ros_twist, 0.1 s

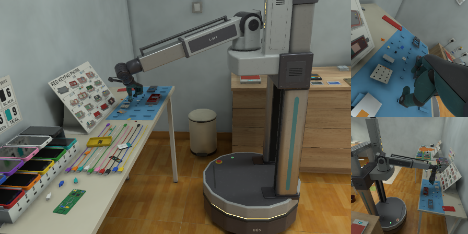R 680 65 833, 0 -1 -100, -25 -97 1, 21, tips 17 20 106, 17 76 105, 6 36 87, -8 31 78, -18 33 70. Base. Camera 283 1623 1405, 10 -91 -40, -99 -8 -7

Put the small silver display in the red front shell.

twist: {linear: {x: 0.112, y: 0.178, z: 0.002}, angular: {x: 0.01, y: 0.00, z: -0.20}}
gripper: {position: 0.021}
thumb: {thumb_x: 0.000, thumb_y: 0.000, thumb_z: 0.000}
index: {index_x: 0.000, index_y: 0.000, index_z: 0.000}
middle: {middle_x: 0.000, middle_y: 0.000, middle_z: 0.000}
ring: {ring_x: 0.000, ring_y: 0.000, ring_z: 0.000}
little: {little_x: 0.000, little_y: 0.000, little_z: 0.000}
cmd_vel: {linear: {x: 0.000, y: 0.000}, angular: {z: 0.00}}
